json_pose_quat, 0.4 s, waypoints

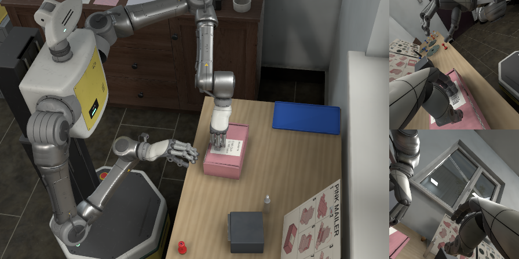R 482 -122 926, 85 -6 -53, 53 -4 85, 53, tips 13 16 134, 25 85 136, 7 86 135, -12 86 131. L 546 68 832, 0 13 -99, 0 99 13, 41, tips 14 -22 134, 25 -79 135, 6 -79 135, -11 -79 131. Base. Camera 777 -1094 2259, -17 63 -76, 98 19 -6
{"right": {"position": [0.482, -0.122, 0.926], "rotation": [0.355, 0.640, 0.595, 0.331], "gripper": 0.053, "thumb": [0.013, 0.016, 0.134], "index": [0.025, 0.085, 0.136], "middle": [0.007, 0.086, 0.135], "ring": [-0.012, 0.086, 0.131]}, "left": {"position": [0.546, 0.068, 0.832], "rotation": [0.002, -0.002, 0.998, 0.065], "gripper": 0.041, "thumb": [0.014, -0.022, 0.134], "index": [0.025, -0.079, 0.135], "middle": [0.006, -0.079, 0.135], "ring": [-0.011, -0.079, 0.131]}, "base": [0.000, 0.000, 0.000]}

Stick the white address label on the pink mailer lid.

{"right": {"position": [0.483, -0.122, 0.926], "rotation": [0.354, 0.640, 0.597, 0.331], "thumb": [0.013, 0.017, 0.134], "ring": [-0.012, 0.087, 0.131]}, "left": {"position": [0.545, 0.047, 0.834], "rotation": [0.001, -0.002, 1.000, 0.011], "middle": [0.007, -0.080, 0.135]}}
